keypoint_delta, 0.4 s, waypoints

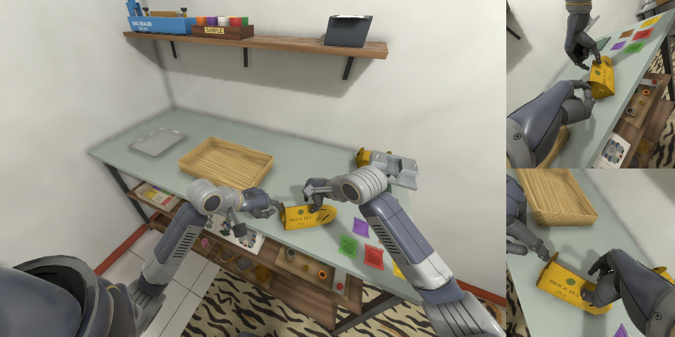R 186 494 382, -7 100 -1, -16 0 99, 18, tips 15 23 124, 15 70 125, 6 43 72, -9 39 63, -21 38 57. L 30 509 344, 18 98 10, -84 21 -51, 0, tips 32 -78 94, 28 -110 121, 5 -40 64, -10 -38 59, -22 -37 55. Base. Camera 1371, 0 66 75, 100 0 0

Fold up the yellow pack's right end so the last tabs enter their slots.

R616516501454493488453493497t500500500i500501500m500501502r500500503l500501502 L501500500t500500500i500500500m500500500r500500499l500500500 B500500500
